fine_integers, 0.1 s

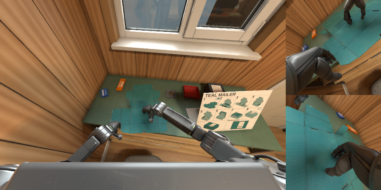R 448 -33 16, -4 -4 -100, 69 72 -5, 40, tips 12 13 105, 17 66 105, 3 65 105, -10 66 102, -23 67 92. L 323 168 40, -10 -5 -99, -99 7 10, 40, tips 13 -13 105, 19 -65 105, 3 -65 105, -10 -66 102, -23 -67 92. Base. Head 0 54. Camera 120 0 720, 59 0 -81, 0 -100 0
44788,-3291,1611,-11570,-28980,781,4011,1242,1302,10476,1747,6602,10505,325,6545,10498,-1040,6559,10226,-2285,6731,9195,32317,16785,4047,20762,-22120,-569,3955,1267,-1324,10467,1876,-6549,10523,340,-6528,10530,-1042,-6586,10224,-2268,-6730,9197,0,0,0,-15,9414

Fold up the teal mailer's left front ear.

44624,-3628,349,-11568,-28850,1316,4425,1281,1289,10477,1843,6987,10705,342,6845,10623,-1043,6513,10223,-2276,6749,9199,32385,17667,1783,20690,-22147,-582,3969,1279,-1312,10468,1826,-6506,10581,343,-6542,10533,-1044,-6582,10221,-2267,-6745,9201,-2,-1,-3,1,9407
